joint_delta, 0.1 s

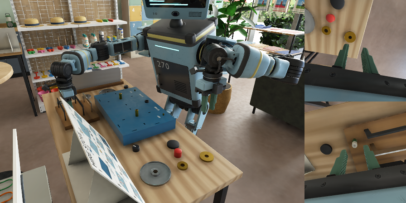R joints 104 14 -89 42 88 -88 42, 650 -180 97, 0 0 -100, -23 -97 0, 39. L joints 121 83 -88 125 100 -103 -64, 342 402 214, -1 1 -100, -96 28 1, 30. Torso joints 476. Base. Camera 1009 751 614, -63 -62 -46, -70 71 0

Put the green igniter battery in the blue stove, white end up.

R490500501498495513495500 B500500500
